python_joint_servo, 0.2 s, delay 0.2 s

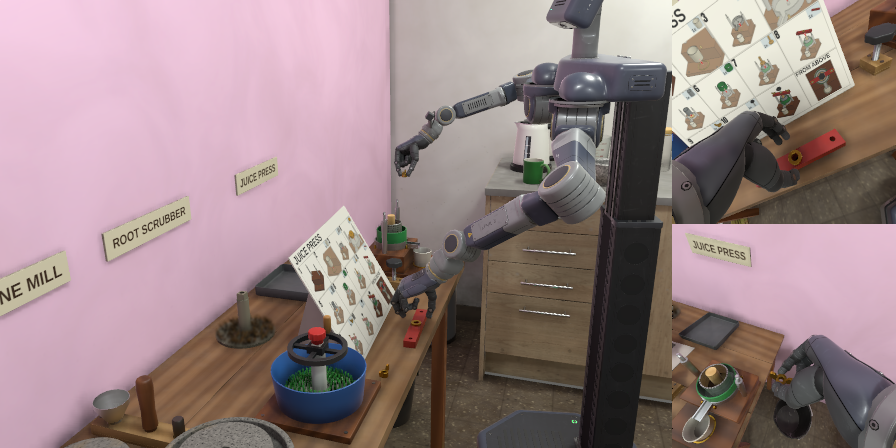R joints 85 95 -106 97 106 -29 24, 501 -350 271, 9 46 -88, 98 -21 -1, 4, tips 16 32 124, 16 59 126, 6 45 63, -10 43 56, -22 42 51. L joints 74 72 -130 95 36 -19 54, 441 264 55, -3 -18 -98, -99 15 0, 47, tips 15 -16 125, 24 -78 125, 6 -78 126, -10 -40 66, -21 -39 60. Torso joints 683. Base. Camera 400 1637 725, 16 -94 -30, -99 -16 -4
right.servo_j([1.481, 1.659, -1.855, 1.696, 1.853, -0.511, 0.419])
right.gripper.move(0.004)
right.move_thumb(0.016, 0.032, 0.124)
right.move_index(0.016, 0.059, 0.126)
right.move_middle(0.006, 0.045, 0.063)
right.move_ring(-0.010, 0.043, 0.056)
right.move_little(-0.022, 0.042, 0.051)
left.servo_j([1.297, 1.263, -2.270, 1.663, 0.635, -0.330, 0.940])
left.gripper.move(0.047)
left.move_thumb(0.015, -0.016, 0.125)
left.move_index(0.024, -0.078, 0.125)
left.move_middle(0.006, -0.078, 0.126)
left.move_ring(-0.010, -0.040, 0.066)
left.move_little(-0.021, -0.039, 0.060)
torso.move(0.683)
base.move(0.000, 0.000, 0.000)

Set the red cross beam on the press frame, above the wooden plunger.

right.gripper.move(0.000)
right.move_thumb(0.017, 0.043, 0.121)
right.move_index(0.018, 0.048, 0.122)
right.move_ring(-0.010, 0.043, 0.055)
right.move_little(-0.021, 0.041, 0.051)
left.servo_j([1.292, 1.265, -2.269, 1.657, 0.641, -0.329, 0.941])
